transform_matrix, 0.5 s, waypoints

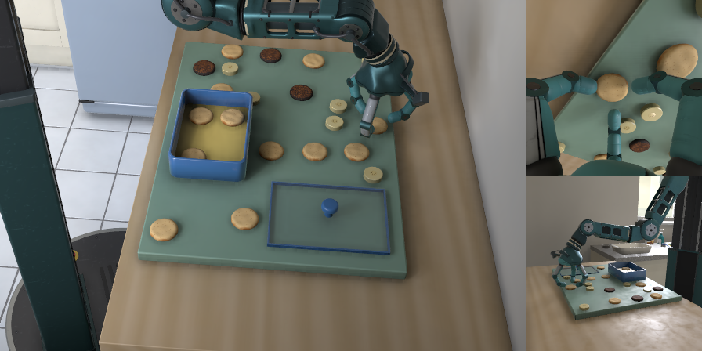R 514 -223 936, 0 0 -100, -97 23 0, 48, tips 0 -32 136, 28 16 137, -28 16 137. Base. Camera -48 -1098 1829, 26 65 -72, 94 -33 4
matrix: -0.233 -0.972 0.000 0.514 -0.972 0.233 0.000 -0.223 -0.001 0.000 -1.000 0.936; gripper: 0.048; thumb: 0.000 -0.032 0.136; index: 0.028 0.016 0.137; middle: -0.028 0.016 0.137
base: 0.000 0.000 0.000

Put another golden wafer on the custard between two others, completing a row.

matrix: -0.234 -0.972 0.002 0.517 -0.972 0.234 0.000 -0.227 -0.001 -0.002 -1.000 0.935; thumb: 0.000 -0.031 0.136; middle: -0.027 0.016 0.137
